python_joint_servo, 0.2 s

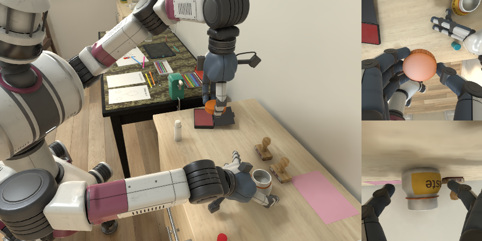R joints 125 -1 89 42 113 38 62, 882 155 871, 41 71 -58, -87 50 0, 86, tips 0 -54 145, 23 101 131, 0 49 146, -23 101 131. L joints 165 22 60 61 -52 -99 153, 726 203 1047, 1 0 -100, 52 -86 1, 47, tips 0 30 144, 23 -26 146, 0 -35 147, -23 -25 146. Torso joints 33. Camera 896 -297 1391, -38 70 -61, 88 48 0
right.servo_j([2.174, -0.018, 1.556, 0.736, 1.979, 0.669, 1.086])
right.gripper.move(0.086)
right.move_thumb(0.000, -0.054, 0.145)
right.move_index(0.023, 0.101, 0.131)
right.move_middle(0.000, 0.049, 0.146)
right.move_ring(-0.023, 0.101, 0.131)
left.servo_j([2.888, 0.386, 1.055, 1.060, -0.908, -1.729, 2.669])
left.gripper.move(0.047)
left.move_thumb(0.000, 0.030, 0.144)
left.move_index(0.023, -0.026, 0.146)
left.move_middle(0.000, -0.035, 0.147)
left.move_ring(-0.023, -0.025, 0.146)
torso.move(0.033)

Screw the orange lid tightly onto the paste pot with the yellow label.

right.servo_j([2.173, -0.019, 1.554, 0.734, 1.977, 0.665, 1.090])
right.gripper.move(0.078)
right.move_thumb(0.000, -0.051, 0.145)
right.move_index(0.023, 0.103, 0.129)
right.move_middle(0.000, 0.047, 0.147)
right.move_ring(-0.023, 0.103, 0.129)
left.servo_j([2.887, 0.386, 1.054, 1.059, -0.908, -1.728, 2.668])
left.gripper.move(0.032)
left.move_thumb(0.000, 0.006, 0.135)
left.move_index(0.023, -0.015, 0.143)
left.move_middle(0.000, -0.013, 0.142)
left.move_ring(-0.023, -0.015, 0.143)
